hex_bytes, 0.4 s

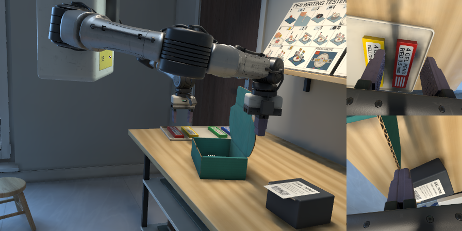R 262 239 997, 0 100 0, 100 0 7, 0. L 57 334 1518, 0 100 0, -98 0 -20, 56. Base. Camera 422, 1 21 98, 100 -6 0

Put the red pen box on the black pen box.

800800800800800800FF14DD86E8958078017B6674800800800
